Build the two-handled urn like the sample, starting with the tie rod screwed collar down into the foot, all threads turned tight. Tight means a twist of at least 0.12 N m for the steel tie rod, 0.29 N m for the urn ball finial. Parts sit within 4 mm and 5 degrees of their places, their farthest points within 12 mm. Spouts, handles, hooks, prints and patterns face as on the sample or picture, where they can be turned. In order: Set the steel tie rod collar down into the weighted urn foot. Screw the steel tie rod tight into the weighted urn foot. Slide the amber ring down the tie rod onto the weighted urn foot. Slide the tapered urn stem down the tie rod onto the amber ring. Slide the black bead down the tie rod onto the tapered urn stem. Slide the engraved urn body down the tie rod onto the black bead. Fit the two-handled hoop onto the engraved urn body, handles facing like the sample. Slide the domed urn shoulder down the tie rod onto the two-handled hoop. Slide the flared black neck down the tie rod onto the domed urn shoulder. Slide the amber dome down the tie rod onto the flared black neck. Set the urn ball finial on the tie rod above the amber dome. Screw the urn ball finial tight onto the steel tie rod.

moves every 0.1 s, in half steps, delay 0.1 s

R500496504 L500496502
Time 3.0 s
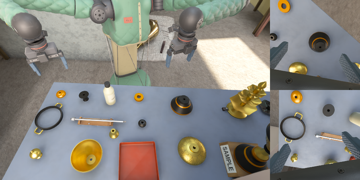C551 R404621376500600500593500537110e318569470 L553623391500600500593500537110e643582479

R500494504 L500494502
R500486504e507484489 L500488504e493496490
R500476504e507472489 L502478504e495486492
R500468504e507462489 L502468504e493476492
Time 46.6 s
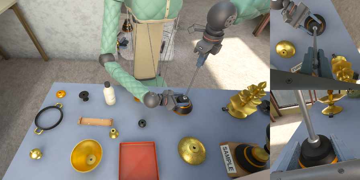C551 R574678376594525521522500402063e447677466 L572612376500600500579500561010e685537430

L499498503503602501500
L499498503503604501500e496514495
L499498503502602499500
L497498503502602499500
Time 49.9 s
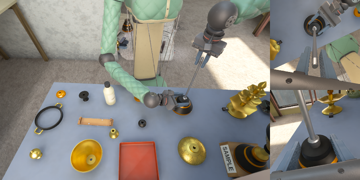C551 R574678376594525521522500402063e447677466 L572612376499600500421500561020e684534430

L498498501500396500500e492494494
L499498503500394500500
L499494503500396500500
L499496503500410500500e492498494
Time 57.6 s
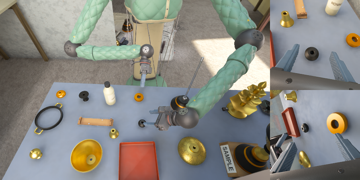C551 R510672394487561422492578562081e395649462 L515673342429562533543500590065e639604412

R492500509513462551500
R494500508512462549500
R496500506512462549500
R497502505512462549500
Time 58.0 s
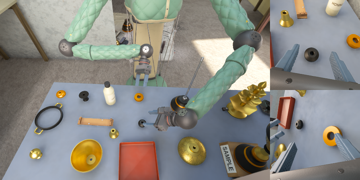C551 R508673395484563424451562561081e392641453 L515674342429562533543500590065e638605412

R497502503512460549500
R497500503511460547500
R499498503511460547500e495458460
R501500504511460545500
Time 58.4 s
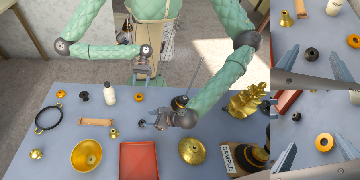C551 R507674396484563424414529542081e391634446 L515674342429562533543500590065e638605412

R501500502509468535500
R501500502506478523500
R501498504502488512500
L501496502
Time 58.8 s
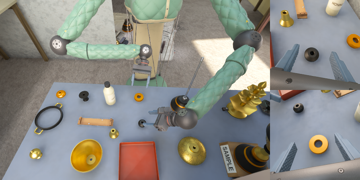C551 R507675396485564425403503522081e390627440 L515674342429562533543500590065e638605412

hold
R503498501
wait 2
L503496503
R504496501 L505496503
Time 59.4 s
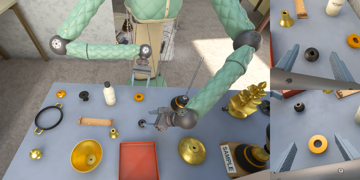C551 R507675396485564425402500519081e390627440 L515674342429562533543500590065e638605412

hold
hold
hold
R498522494
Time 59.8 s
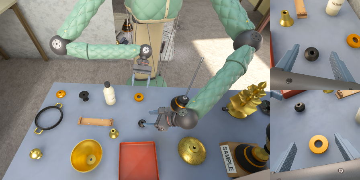C551 R507675396485564425402500519081e391627439 L515674342429562533543500590065e639605412

R497546486
R496558480
R497560478
R496552482
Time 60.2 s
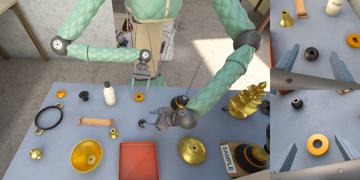C551 R506683393485564425402500519081e391629441 L515674342429562533543500590065e639605412

R498540488502500499500
R499530492
R501518496
R502508499
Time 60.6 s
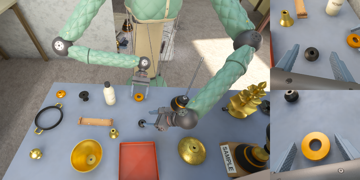C551 R505693389485565425402500519081e392630442 L515674342429562533543500590065e639605412

hold
hold
R501498502500500500460
R501498502500500500460
R501496502500500500460
